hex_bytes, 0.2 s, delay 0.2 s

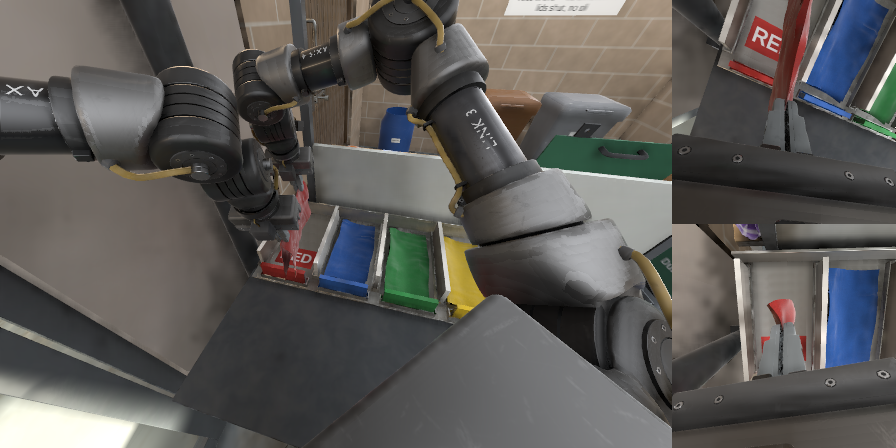R -104 347 527, 8 94 33, 100 -7 -5, 2. L -114 346 334, 8 94 33, 100 -7 -5, 2. Base. Head -32 43. Camera 564, 0 68 73, 100 0 0

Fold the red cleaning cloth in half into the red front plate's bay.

8CD8B486977D7F886AFFF8D284F86377E7F3868FFF800800800800800
